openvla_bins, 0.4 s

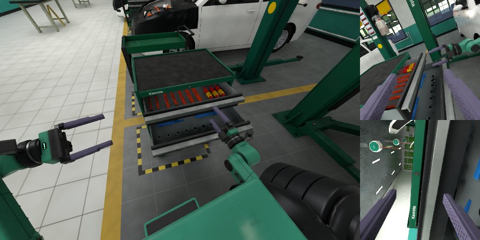R 165 -22 599, -39 -71 59, -1 64 77, 80. L -230 30 370, 87 -33 37, 45 85 -29, 80. Camera 1328, 0 -64 -77

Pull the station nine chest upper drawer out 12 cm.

130 129 116 128 128 128 254 128 128 128 128 128 128 255
